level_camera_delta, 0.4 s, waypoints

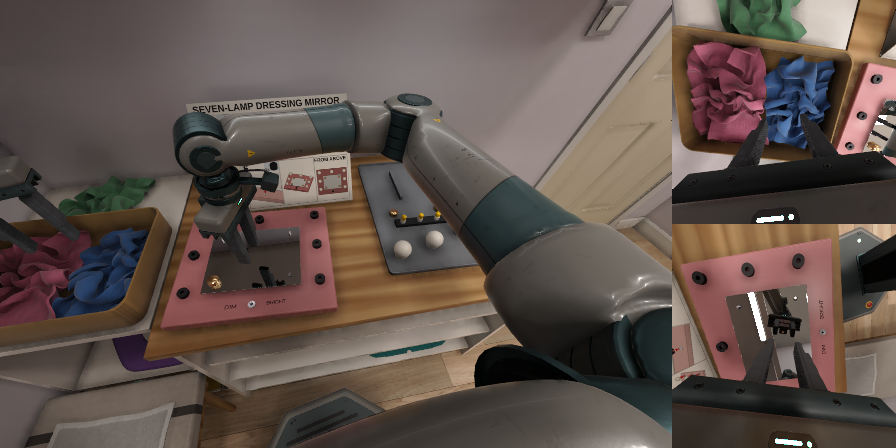R -189 463 325, -1 100 0, -17 0 -98, 37. L -568 412 314, 0 100 0, 90 0 43, 60. Base. Head -19 49. Camera 568, 0 76 65, 100 0 0

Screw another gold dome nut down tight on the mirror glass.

R593499550500445499500 L500500500 B500500500
